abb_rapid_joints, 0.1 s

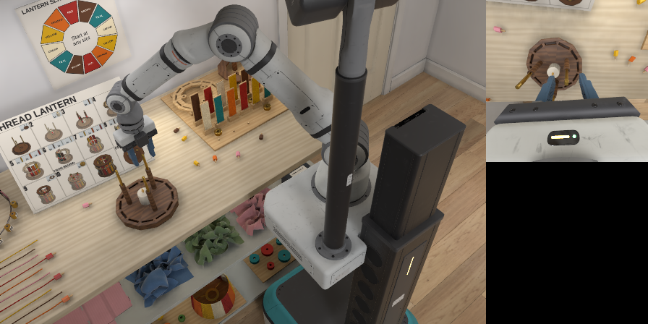R joints -45 35 92 0 53 40, 466 411 164, 0 0 -100, 10 -99 0, 46. Torso joints 505. Base. Camera -519 619 1092, 61 -33 -72, -56 -83 -9
MoveAbsJ [-45.4,34.9,92.4,0.0,52.5,39.6], vmax, fine, tool0;
g_MoveTo 46.4;
Set_torso [505.1];
Set_base [0.0,0.0,0.0];

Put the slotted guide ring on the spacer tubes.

MoveAbsJ [-43.3,32.1,91.1,0.0,56.9,37.5], vmax, fine, tool0;
